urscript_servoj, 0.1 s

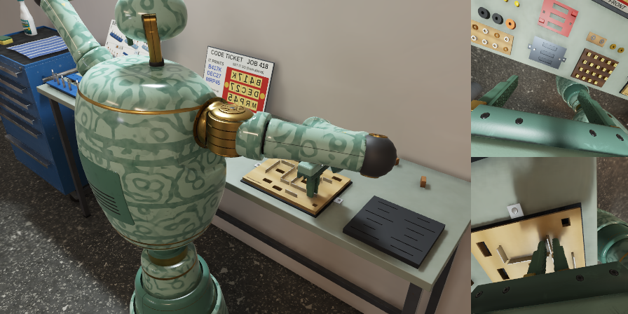R joints 87 66 -105 125 99 -88 -3, 360 -283 913, 0 0 -100, -100 -2 0, 13. L joints 16 134 -9 106 164 -100 45, 336 460 1234, 0 0 -100, 15 -99 0, 110. Torso joints 361. Base. Camera -529 -812 1692, 61 58 -54, 67 -74 -3
servoj([1.5168, 1.1434, -1.8281, 2.1886, 1.7233, -1.5289, -0.0477]) # right
rq_move(225) # right
servoj([0.2812, 2.3424, -0.1485, 1.8508, 2.8628, -1.7426, 0.7820]) # left
rq_move(0) # left
set_torso([0.361])
set_base([0.000, 0.000, 0.0000])

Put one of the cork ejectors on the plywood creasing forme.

servoj([1.5250, 1.1459, -1.8249, 2.1928, 1.7354, -1.5379, -0.0452]) # right
set_base([0.000, 0.000, 0.0004])
